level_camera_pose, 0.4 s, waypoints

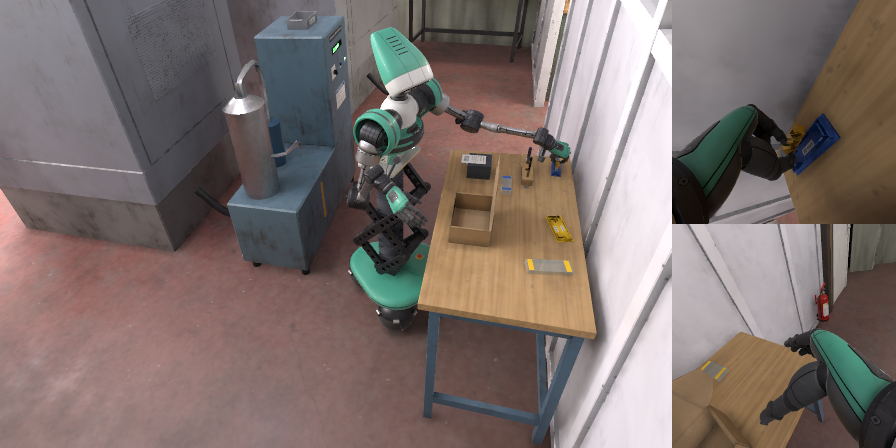R 220 1044 1331, 79 61 -2, 0 -3 -100, 96, tips 15 -12 123, 21 106 124, 4 106 125, -13 107 122, -28 104 102. L 969 1253 1908, 20 85 49, -93 1 37, 6, tips 16 -31 124, 16 -60 125, 6 -45 62, -10 -43 56, -22 -41 51. Base. Camera 1302, -6 63 78, 100 9 0
R555761583579561498500497400096t500500500i500500500m500500500r500500500l500500500 L742813727520585549407501537006t500500500i500500500m500500500r500500500l500500500 B500500500

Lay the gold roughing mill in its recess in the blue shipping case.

L742819727520586548407501538000t501482494i502516494
